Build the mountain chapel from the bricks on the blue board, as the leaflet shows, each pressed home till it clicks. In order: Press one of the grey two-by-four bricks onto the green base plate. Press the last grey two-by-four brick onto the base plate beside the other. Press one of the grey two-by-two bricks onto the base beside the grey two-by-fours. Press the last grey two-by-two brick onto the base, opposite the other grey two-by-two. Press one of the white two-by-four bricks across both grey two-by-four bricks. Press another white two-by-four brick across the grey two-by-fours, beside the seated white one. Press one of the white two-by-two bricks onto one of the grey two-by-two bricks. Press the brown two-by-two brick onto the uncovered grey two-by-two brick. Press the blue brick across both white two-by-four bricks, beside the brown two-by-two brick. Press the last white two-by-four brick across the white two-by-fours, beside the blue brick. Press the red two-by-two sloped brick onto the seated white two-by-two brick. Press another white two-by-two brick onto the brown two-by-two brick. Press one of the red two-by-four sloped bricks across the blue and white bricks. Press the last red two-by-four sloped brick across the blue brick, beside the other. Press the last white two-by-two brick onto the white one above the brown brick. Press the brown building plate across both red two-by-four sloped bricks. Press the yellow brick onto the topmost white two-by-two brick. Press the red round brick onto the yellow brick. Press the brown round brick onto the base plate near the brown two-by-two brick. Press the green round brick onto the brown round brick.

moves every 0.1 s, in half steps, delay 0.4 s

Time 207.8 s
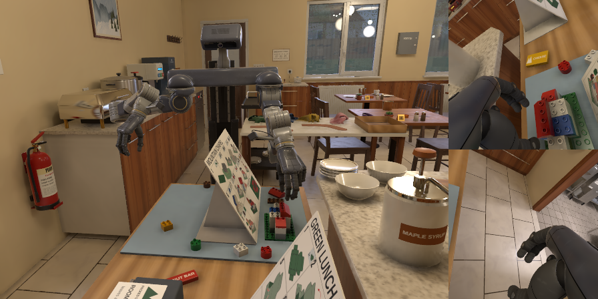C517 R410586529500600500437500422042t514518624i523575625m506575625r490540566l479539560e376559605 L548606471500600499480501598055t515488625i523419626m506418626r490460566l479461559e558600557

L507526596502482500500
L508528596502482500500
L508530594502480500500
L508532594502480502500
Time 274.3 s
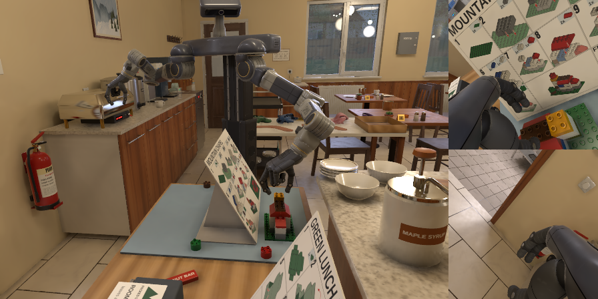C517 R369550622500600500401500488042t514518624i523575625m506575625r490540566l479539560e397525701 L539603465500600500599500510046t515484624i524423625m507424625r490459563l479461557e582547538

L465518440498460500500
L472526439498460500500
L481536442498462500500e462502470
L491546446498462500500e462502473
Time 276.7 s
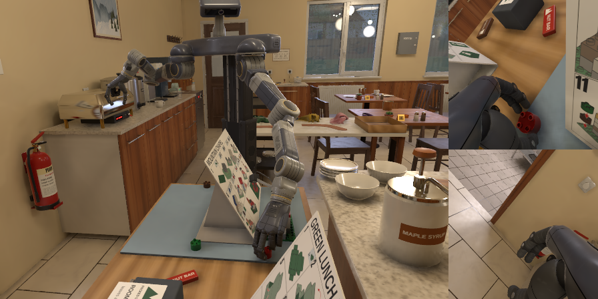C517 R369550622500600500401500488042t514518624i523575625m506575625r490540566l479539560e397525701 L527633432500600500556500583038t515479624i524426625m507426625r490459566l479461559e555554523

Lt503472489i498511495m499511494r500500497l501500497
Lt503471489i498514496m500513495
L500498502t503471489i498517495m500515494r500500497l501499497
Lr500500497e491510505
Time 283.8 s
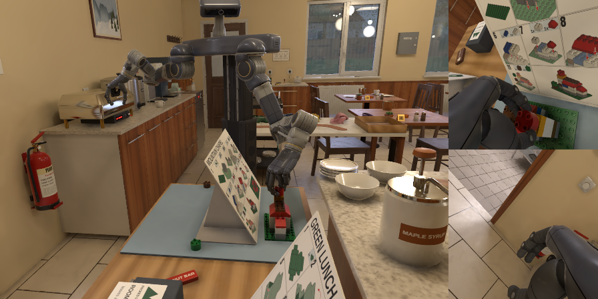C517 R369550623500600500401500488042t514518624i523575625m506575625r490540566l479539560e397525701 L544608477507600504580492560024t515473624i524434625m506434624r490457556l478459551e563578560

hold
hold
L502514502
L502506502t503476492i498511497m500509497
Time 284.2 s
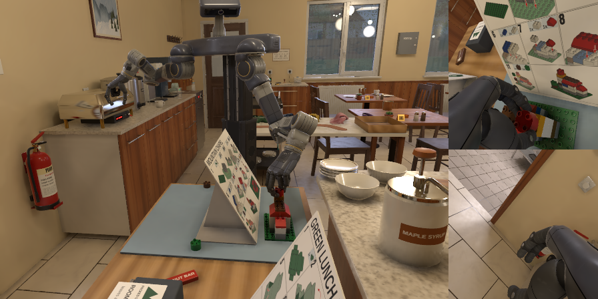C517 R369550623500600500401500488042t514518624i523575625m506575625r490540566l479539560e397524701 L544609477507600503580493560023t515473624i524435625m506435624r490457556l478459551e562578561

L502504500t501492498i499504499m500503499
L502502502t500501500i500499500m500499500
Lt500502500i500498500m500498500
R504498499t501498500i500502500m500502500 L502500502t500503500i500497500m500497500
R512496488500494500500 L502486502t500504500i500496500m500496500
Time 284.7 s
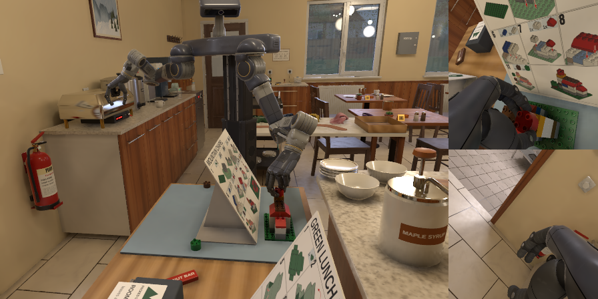C517 R369550623500600500401500488042t514518624i523575625m506575625r490540566l479539560e397525701 L544609477507600504580492560024t515473624i524435625m506435624r490457556l478459551e562578560

R521496473500488500500 L502468502t500507500i500493500m500492501r500501502l500501502
R536498451500478500500 L504458503497498506500t500505500m500494501r500502506l501502505e512492498
R550502431498470502500 L504460503494498509500r500501504l500501504e512496504
R555512424498466502500 L504472503492500509500
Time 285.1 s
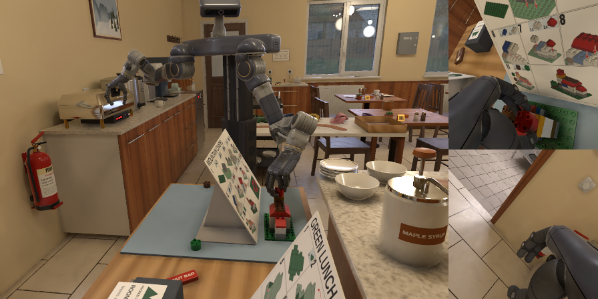C517 R370550621500600500401500486045t515517624i523577625m506577625r490540566l479539560e396524700 L544608477507600504580492560031t515477624i524431625m506431624r490457556l478459551e562578560

R557522424500464502500e459502441 L502484500495500507500m501500500r500500502l500500502
R556534428498464502500e469508444 L502492500t501500500
R555546434498464502500e477518452 L502498502500500502500
R559550439498464502500e479522452 Lr500500502l501500502
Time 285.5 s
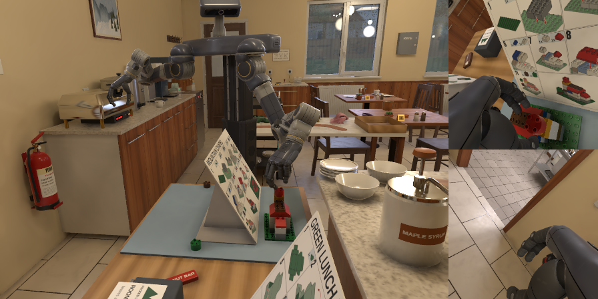C517 R380551607499600499406499466046t515516624i523577625m506577625r490540566l479539560e388524690 L544600477502600501580498560042t514482624i524425625m506425625r490459561l478460556e564577560

R562550443498464502500 Li500500501r500500502
R566546444498464502500 Lr500500502
R570542445500464502500 Ll500500501
R573538447500464502500e485516429 Lr500501501
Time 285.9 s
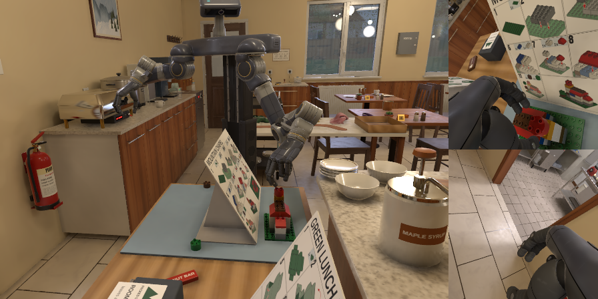C517 R392560592498600499419498441046t515516624i523577625m506577625r490540566l479539560e382526678 L544599477500600500580500560042t515482624i524425625m507425625r490459563l478460557e564577561

R577534450500464502500e485512429
R581530452500464502500e491514421 Lr500501501
R584528455500464502500e495518418
R586528459500464500500e503516419
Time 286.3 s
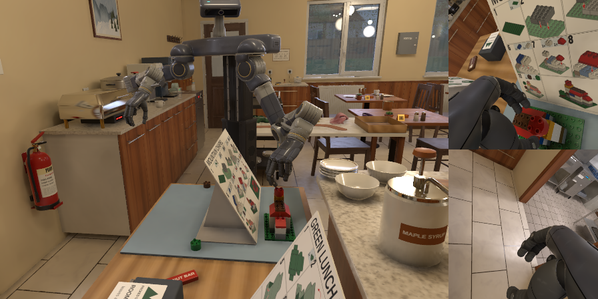C517 R407570579497600498439497421046t515516624i523577625m506577625r490540566l479539560e378532664 L544599477500600500580500560042t515482624i524425626m507425625r490459565l478460559e564577561

R587528462500464500500e505514422
R588528468500464500500e513514423
R590528472500464500500e518516424
R589528476500464500500e522516429
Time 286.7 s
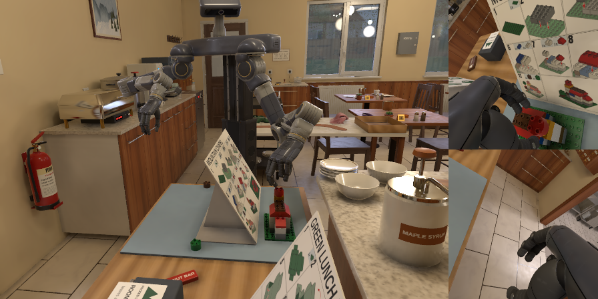C517 R423576569496600498460496409046t515516624i523577625m506577625r490540566l479539560e377534650 L544599477500600500580500560042t515482624i524425626m507425625r490460566l478460559e564577561

R590530480502464498500e525516431
R590536484502464498500e528518438
R587542486500464498500e531518444
R582552491500464498500e532520455
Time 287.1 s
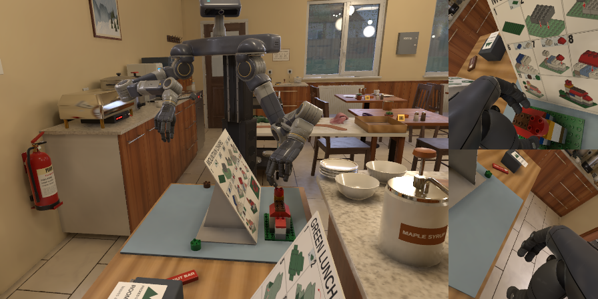C517 R443583562497600498486497401046t515516624i523577625m506577625r490540566l479539560e379537632 L544599477500600500580500560042t515482624i524425626m507425625r490460566l478460559e564577561

R574560494500464498500e530522464
R563572496500464498500e527522474
R551580496501466496500e523520482
R537586498501466496500
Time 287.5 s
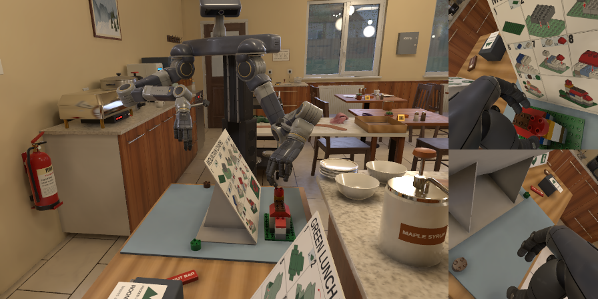C517 R463592558498600499514499401046t515516624i523577625m506577625r490540566l479539560e386541617 L544599477500600500580500560042t515482624i524425626m507425625r490460566l478460559e564577561

R524588500500466498500
R514578502500470498500
R506564503500476498500
R502544502500484498500e506498489
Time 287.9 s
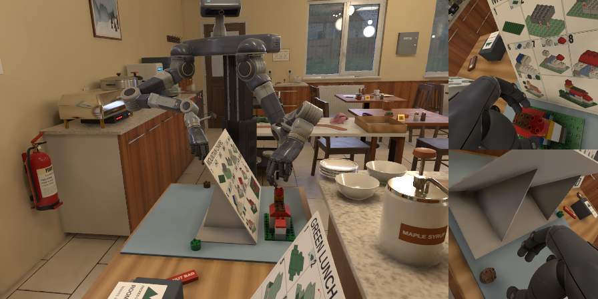C517 R476608556499600500541500409046t515516624i523577625m506577625r490540566l479539560e393545609 L544599477500600500580500560042t515482624i524425626m507425625r490460566l478460559e564577561

R500526502498492498500e503496492
R498510502498496500500e503498496 L500496502
hold
hold
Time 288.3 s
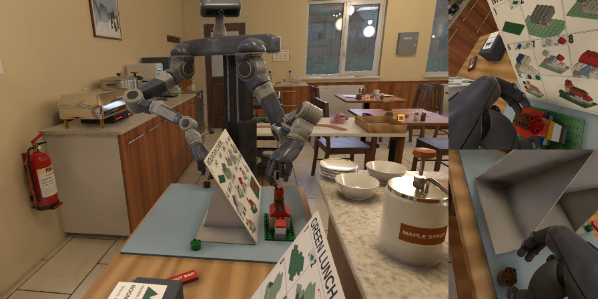C517 R480625556500600501560501420046t515516624i523577625m506577625r490540566l479539560e396547607 L544599477500600500580500560042t515482624i524425626m507425625r490460566l478460559e564577561

hold
hold
R497500504 L499498504
hold
hold
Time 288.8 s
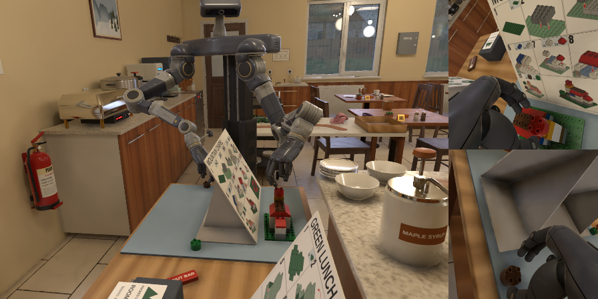C517 R480627556500600500561500421046t515516624i523577625m506577625r490540566l479539560e396547606 L544599477500600500580500560042t515482624i524425626m507425625r490460566l478460559e564577561

R499500504
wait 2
R498512502
R498524500t500503500i500497500m500497500
R498526500t500508500r500500499l500500499
R500520502t500503500i500498500r500501500l500500499
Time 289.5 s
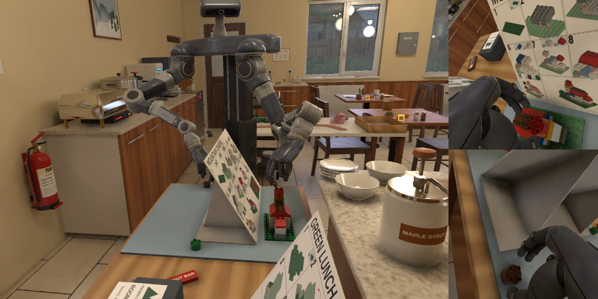C517 R479627556500600500561500421046t515516624i523577625m506577625r490540566l479539560e396547607 L544599477500600500580500560042t515482624i524425626m507425625r490460566l478460559e564577561

R499512504t500509500i500491500m500491500r500501500l501500500
R498506502t500510500i500489500m500489500r500500501l500500501
Ri500489500m500488500
Rt500502499i500500499m500499499
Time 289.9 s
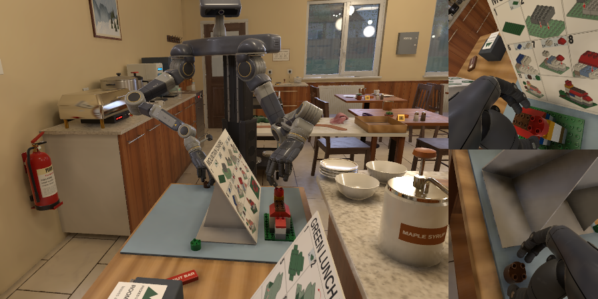C517 R479632556500600500561500421038t515522624i523574625m506575625r490540566l479539559e397550608 L544599477500600500580500560042t515482624i524425626m507425625r490460566l478460559e564577561

Rt501515495i499495498m500496497r500500497l500500498
Rt503527490i498489496m499490494l501500497
R502496502500502500500t503528489i498486496m499488495r500500497 L497496504
R502482502500504500500t503528490i498484496m499485495r500500497l501501497 L492484509
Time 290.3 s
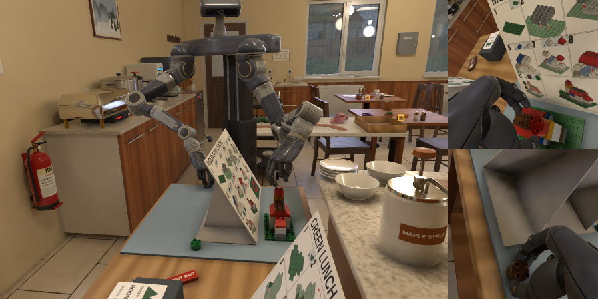C517 R479633556500600500561500421026t515526625i524567626m506566626r490540566l479539560e397551608 L544599477500600500580500560042t515482624i524425626m507425625r490460566l478460559e564577561

R499462504500506500500i498483495r500500497 L488468514
R497434504500518500500r500500497l501500498e487490508 L476446522
R495412503500530500500r500500497l500500498e488494512 L467430529
R489402506500536500500e488494512 L467432531
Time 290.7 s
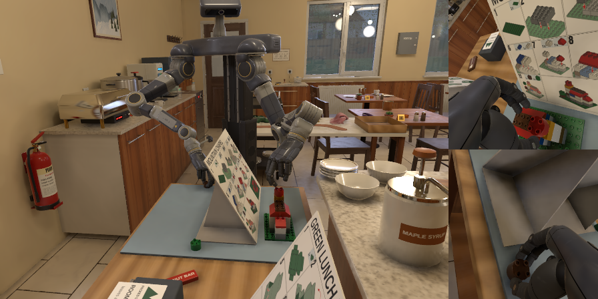C517 R479632556500600500560500420024t516529623i523568625m505567624r490540563l479539557e397551608 L543598477500600500580500560042t515482624i524425626m507425625r490460566l478460559e564577561

R482400509500536500500t502528489r500501497l500500498e490492509 L473444526
R472404512500536500500e487488508 L483462517
R459410516500536502500r500501498l500501498e484486510 L490478511
R444422521500536502500e476484522 L493488507
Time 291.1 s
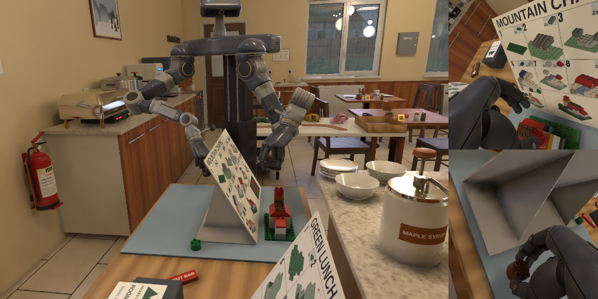C517 R478614556500600500543500410023t516528624i523567625m505566625r490540559l479540554e394549611 L537585483500600499580500560042t515482624i524425626m507425625r490460566l478460559e565576559

R429434527500538500500e470482538
R420444530502538500500r499501499l500501499e468480545
R416448531502536500500e469480552
R414450531500536500500e472480558
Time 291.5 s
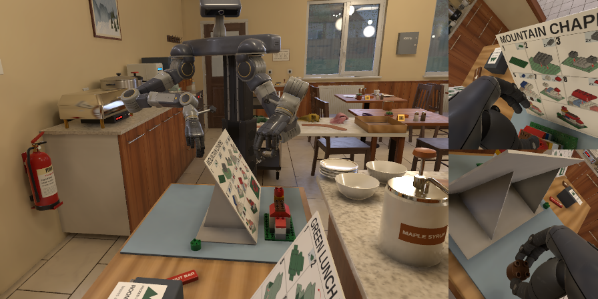C517 R471596559500600500520500402023t515528623i523567625m505566625r490541557l479540552e392547613 L535579485500600500580500561042t515482624i524425626m507425625r490460566l478460559e566575558

R416450531500536502500e472480558
R416450531502536502500e477478555
R416452531502536500500e480478558
R414454531502538500500e482480560
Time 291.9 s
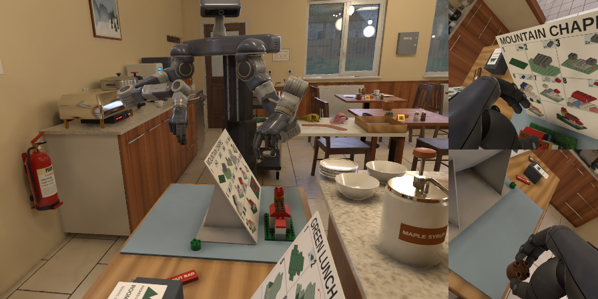C517 R453584565501600499492500400023t515528623i523567625m505566625r490542556l478541551e384543623 L534579485500600500580500560042t515482624i524425626m507425625r490460566l478460559e566575558

R412454532502538500500e486478561
R414454531500536500500e492480560
R414454531500536500500e495480558
R414454531502536502500e493480554
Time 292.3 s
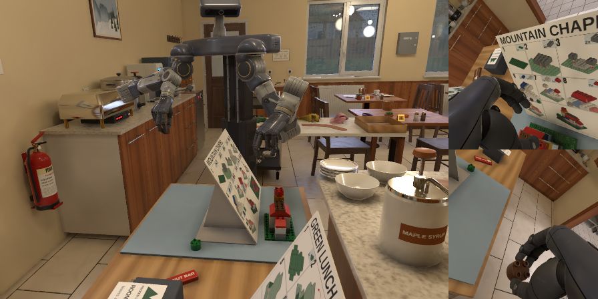C517 R434573571500600500465500406023t515528623i523567625m505566625r490542556l478542551e379539637 L534579485500600500580500560042t515482624i524425626m507425625r490460566l478460559e566575558

R414456531502536502500e496474548
R414458531500536500500e497450554
R418460531500534500500e500444553
R429466527500530502500e500442547 L502498502
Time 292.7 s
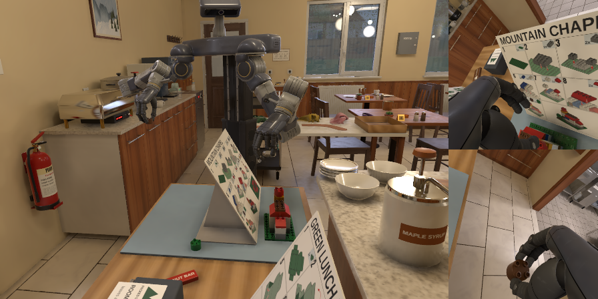C517 R415563577501600500440500420023t515528623i523567625m505566625r490542556l478542551e377535651 L534579485500600500580500560042t515482624i524425626m507425625r490460566l478460559e566575558

R442472521500524500500e502450537
R461480516500516500500
R478488511500510502500
R491496505
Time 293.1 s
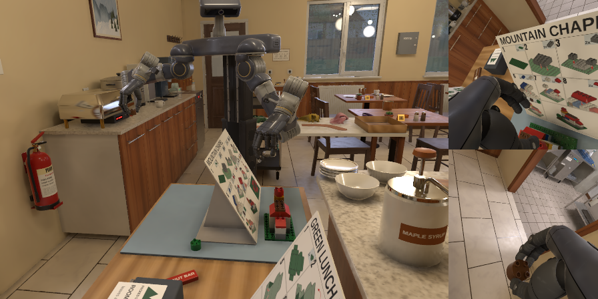C517 R395553584500600500419500441023t515528623i523567625m505566625r490542556l478542551e377523665 L534579485500600500580500560042t515482624i524425626m507425625r490460566l478460559e566575558

R498498502500502500500
hold
hold
hold
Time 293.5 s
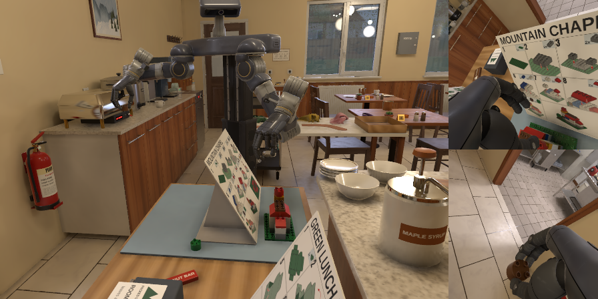C517 R389550586500600500415500448023t515528623i523567625m505566625r490542556l478542551e377519668 L534579485500600500580500560042t515482624i524425626m507425625r490460566l478460559e566575558

hold
R502500502t501528489m501487494r500501499
hold
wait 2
B499500505
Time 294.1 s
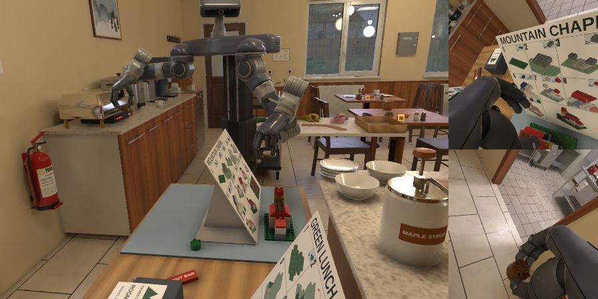C517 R388550586500600500414500448023t515528623i523567625m505566625r490542556l478542551e377519668 L534579485500600500580500560042t515482624i524425626m507425625r490460566l478460559e566575558

B498501514
B497501525
R506498501 B496502535
Rt504528490 B494502544
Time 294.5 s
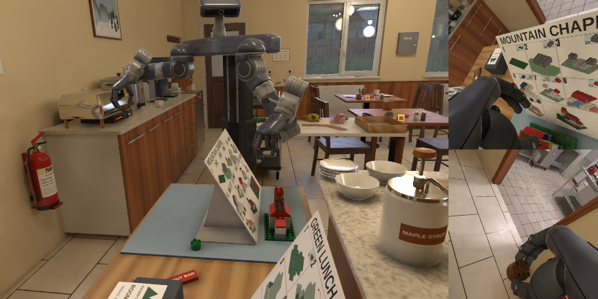C517 R388550586500600500414500448024t514528623i524567625m507567625r490543556l478542551e377519668 L534579485500600500580500561042t515482624i524425626m507425625r490460566l478460559e566575558

B493503552
B492503559
B491503565
B490503571
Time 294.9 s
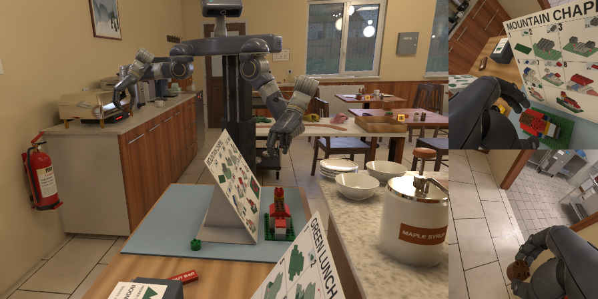C517 R394550577500600500419500441024t514528623i524567625m507567625r490543556l478542551e376519660 L548579489500600500574500567042t515482624i524425626m507425625r490460566l478460559e572575563

B490503575
B490504577
B490504578
B490503578
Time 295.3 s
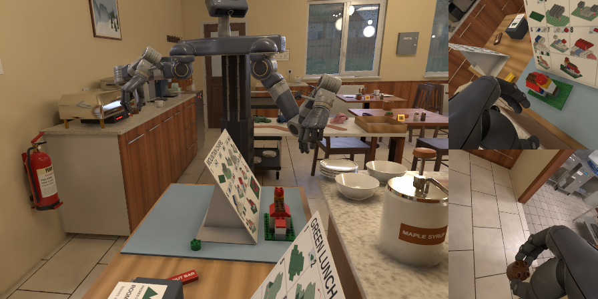C517 R410550560500600500432500427024t514528624i524567625m507566625r490543556l478542551e376519639 L577579503500600500560500580042t515482624i524425626m507425625r490460566l478460559e586575579

B490503577
Rt505528489 B490504574
B491504569
B491503563
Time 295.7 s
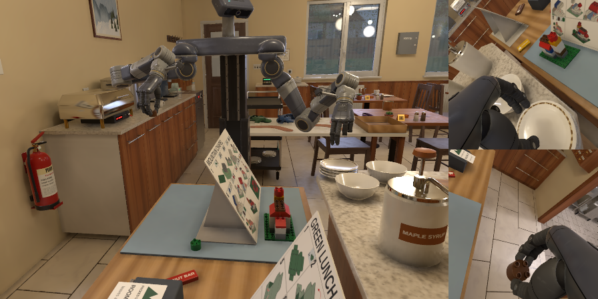C517 R433550543500600500451500413024t514528624i524567625m507566625r490543556l478542551e381519611 L609579527500600500539500592042t515482624i524425626m507425625r490460566l478460559e599575602

B492502557
B494502549
B495502541
B496502532
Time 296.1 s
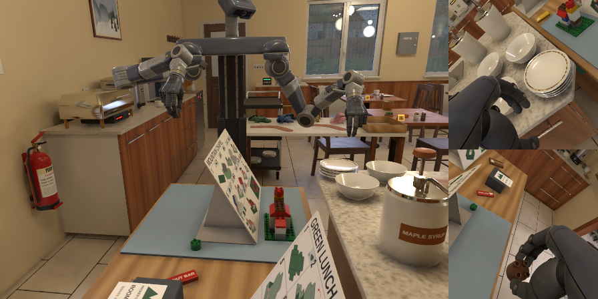C517 R458550532500600500472500404024t516528624i524567625m507566625r490543556l478542551e392519587 L633579556500600499518501598042t515482624i524425626m507425625r490460566l478460559e607575628

B497501522
B499500511
B501500507
R496500500 B506498515
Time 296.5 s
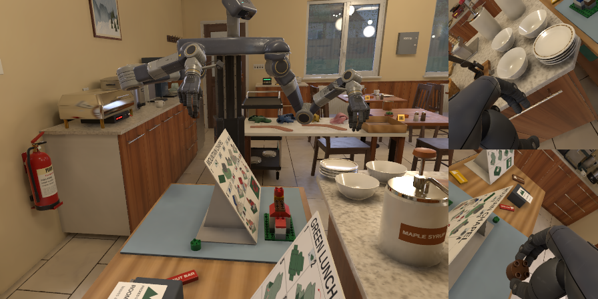C517 R475550528500600500486500401024t516528624i524567625m507566625r490543556l478542551e403519572 L645579577500600499504501600042t515482624i524425626m507425625r490460566l478460559e609575646

B512495531
B518492546
B522491558
B524490565
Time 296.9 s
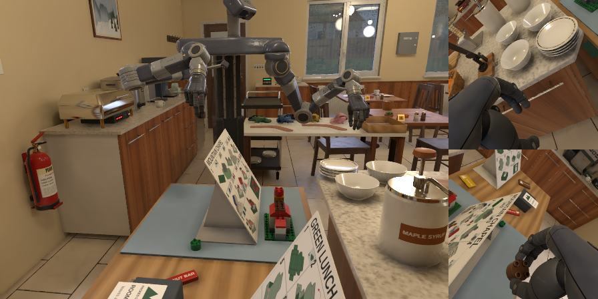C517 R479550527500600500490500401024t516528624i524567625m507566625r490543556l478542551e406519567 L648579582500600499500501600042t515482624i524425626m507425625r490460566l478460559e609575651

B525490566
B524490563
B521491557
B517493546
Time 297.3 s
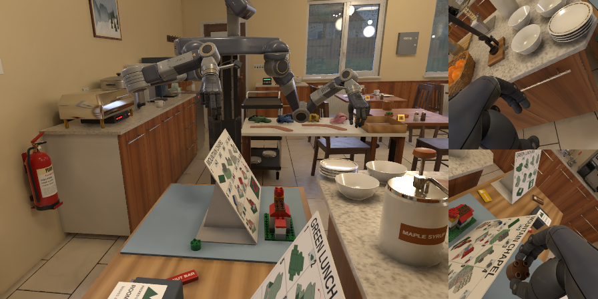C517 R496550514500600500505500400024t516528624i524567625m507566625r490543556l478542551e416519547 L654579594500600500485500599042t515482624i524425626m507425625r490460566l478460559e606575655

B512496531
B505498514
hold
hold
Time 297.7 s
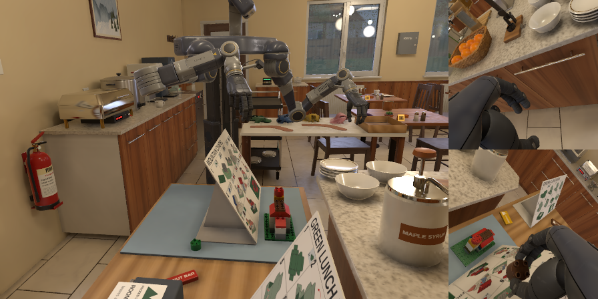C517 R519550502500600500523500403024t516528624i524567625m507566625r490543556l478542551e436519519 L660579610500600500466500594042t515482624i524425626m507425625r490460566l478460559e601575662

hold
hold
hold
hold
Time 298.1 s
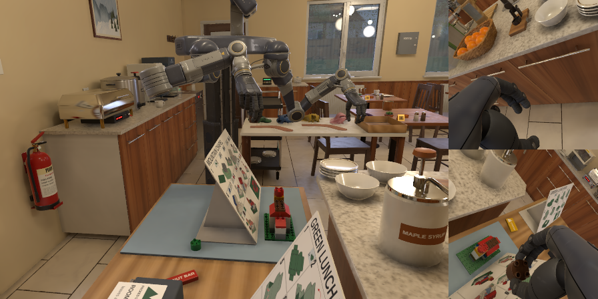C517 R524550501500600500527500404024t516528624i524567625m507566625r490543556l478542551e442519511 L660579615500600499463501593042t515482624i524425626m507425625r490460566l478460559e599575664

hold
hold
hold
hold
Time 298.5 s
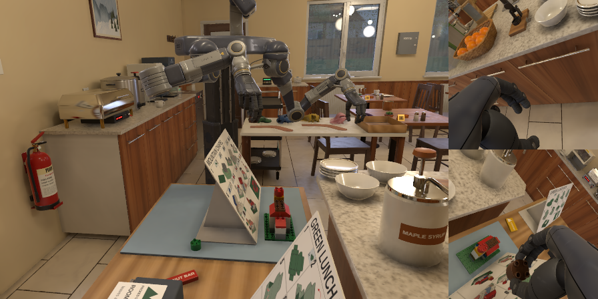C517 R525550500500600500527500404024t516528624i524567625m507566625r490543556l478542551e442519511 L661579614500600500463500593042t515482624i524425626m507425625r490460566l478460559e599575664

E490499
E469499
E441498
E411497
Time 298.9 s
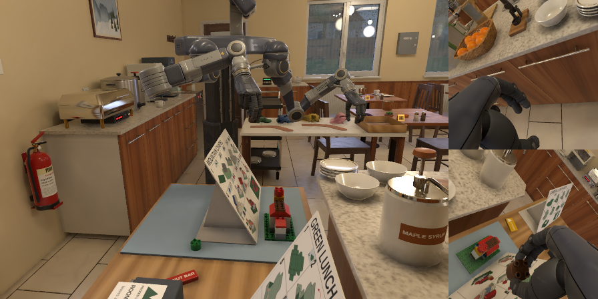C517 R524550501500600500527500404024t516528624i524567625m507566625r490543556l478542551e442519511 L660579614500600500463500593042t515482624i524425626m507425625r490460566l478460559e599575664

E384497
E362496
E347496
E340496
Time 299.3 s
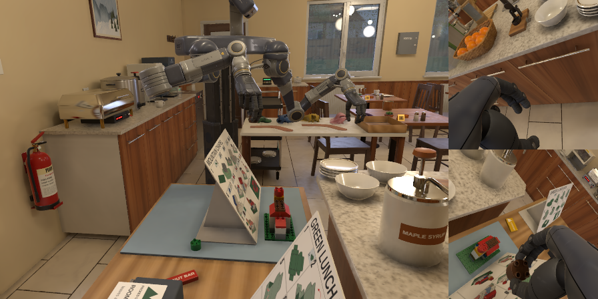C517 R524550501500600500527500404024t516528624i524567625m507566625r490543556l478542551e442519511 L661579614500600500463500593042t515482624i524425626m507425625r490460566l478460559e599575664

E340496
E349496
E365496
Ri498483494m499487495 E389497
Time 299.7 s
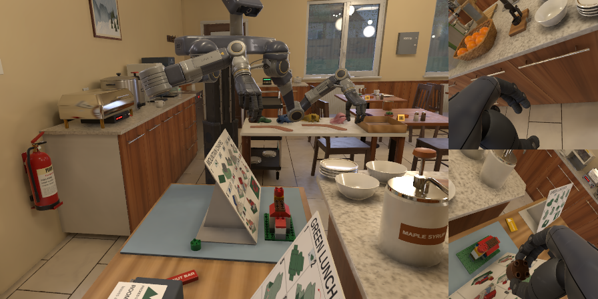C517 R524550501500600500527500404024t516528624i524567625m507566625r490543556l478542551e442519511 L661579614500600500463500593042t515482624i524425626m507425625r490460566l478460559e599575664

E417498
E450499
hold
hold
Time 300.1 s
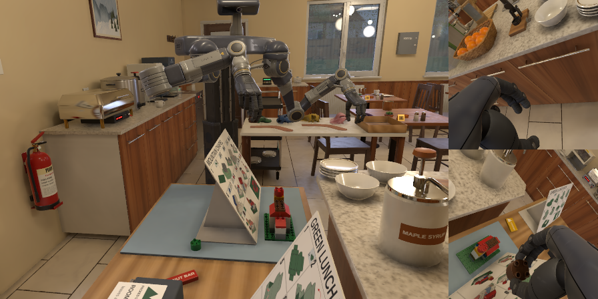C517 R524550501500600500527500404024t516528624i524567625m507566625r490543556l478542551e442519511 L661579614500600500463500593042t515482624i524425626m507425625r490460566l478460559e599575664

hold
hold
hold
hold
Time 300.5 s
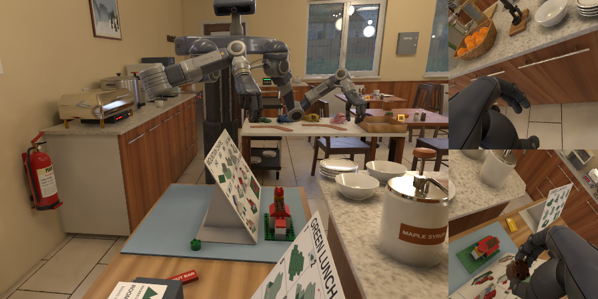C517 R524550501500600500527500404023t516528624i524567625m506566625r490543556l478542551e442519511 L661579614500600500463500593042t515482624i524425626m507425625r490460566l478460559e599575664

R504516499500506500500
R513534494500514500500
R524560487500522500500
R531582482500530500500
R533592482500536500500e561538479
R534594484498536500500e564540482
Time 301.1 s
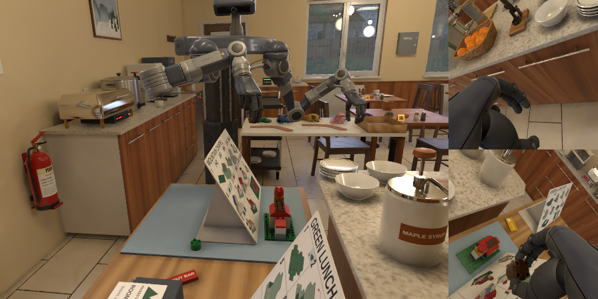C517 R525552500500600500525500403023t516528624i524567625m506566625r490543556l478542551e443520511 L660579614500600500463500593042t515482624i524425626m507425625r490460566l478460559e599575664

R534594484498536500500e565546488
R532590484498534500500e562548495
R526578487498530500500e553544500
R519562490500524500500e542536505
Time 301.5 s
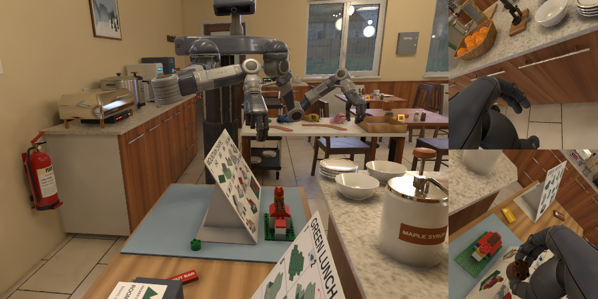C517 R532571496500600501500501400023t516528624i524567625m506566625r490543556l478542551e458529506 L661579614500600500463500593042t515482624i524425626m507425625r490460566l478460559e599575664

R511542494500516498500e525522503
R508524497500510498500e517514503
R502510498
hold
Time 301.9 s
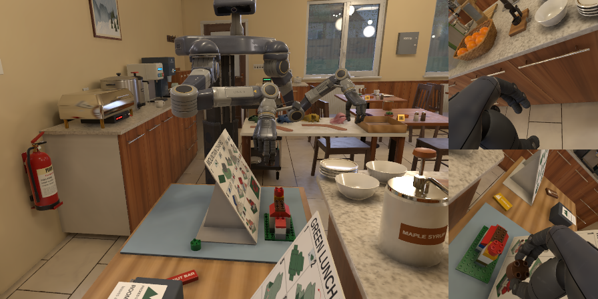C517 R539588493500600500478500402023t516528624i524567625m506566625r490543556l478542551e468537505 L661579614500600500463500593042t515482624i524425626m507425625r490460566l478460559e599575664

hold
hold
Re505484493
Re507456482
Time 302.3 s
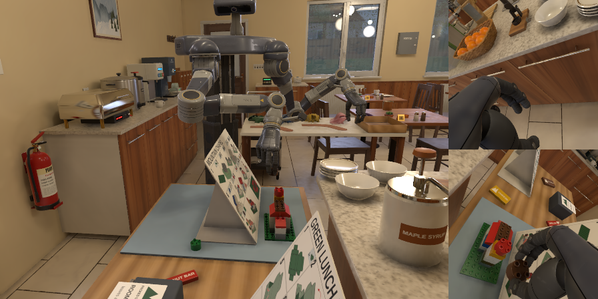C517 R541595492500600500470500405023t516528624i524567625m506566625r490543556l478542551e472541506 L661579614500600500463500593042t515482624i524425626m507425625r490460566l478460559e599575664

Re514438479
Re517432481
Re519432484
Re522432488
